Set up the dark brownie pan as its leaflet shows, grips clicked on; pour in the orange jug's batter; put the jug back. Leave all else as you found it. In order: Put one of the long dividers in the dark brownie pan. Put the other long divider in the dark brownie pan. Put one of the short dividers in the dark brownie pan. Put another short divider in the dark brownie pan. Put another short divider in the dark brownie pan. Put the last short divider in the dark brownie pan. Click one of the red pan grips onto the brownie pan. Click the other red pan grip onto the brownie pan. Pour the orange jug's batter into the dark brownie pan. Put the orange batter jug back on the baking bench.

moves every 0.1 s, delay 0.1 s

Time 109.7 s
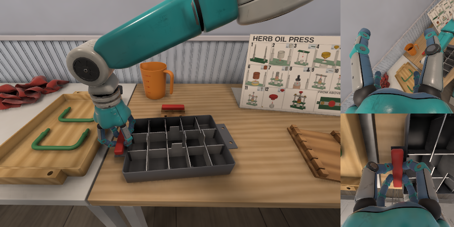C539 R465571313500600503576501435028t500481621i521500623m500522622r480500622e530489304 L439440292539529588592485464126t500573623i573500623m500427623r427500623e365468221 E480538

R500499499
R500498499
R500497499
hold
R500496499501500500500
hold
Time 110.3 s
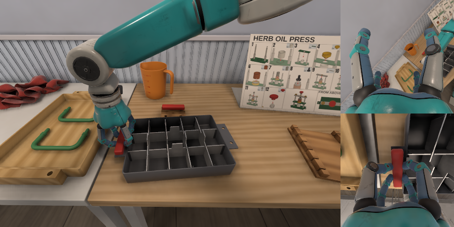C540 R465571312500600503576501435028t500481621i521500623m500522622r480500622e531489304 L439440292539529588592485464126t500573623i573500623m500427623r427500623e366468221 E480538

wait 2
R500498500t500514493i476500487m500476488r523500488
R500499500t500501500i499500500m500499500r501500500
Rt500499500i501500500m500501500r499500500
Rt500498500i502500500m500502500r497500500
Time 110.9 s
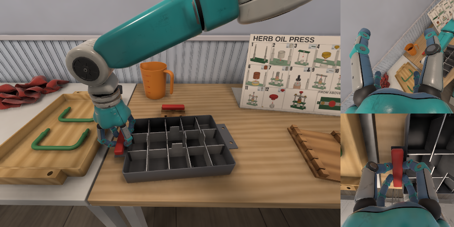C539 R465571312500600503576502435031t500479622i523500623m500523623r479500622e531489304 L439440292539529588592485464126t500573623i573500623m500427623r427500623e365468221 E480538

Rt500497499i503500499m500503499r497500500
R500497500t500494500i506500499m500506499r493500500
R501487499t500492501i507500500m500506500r492500501
R502475499500501500500r494500501e505482508
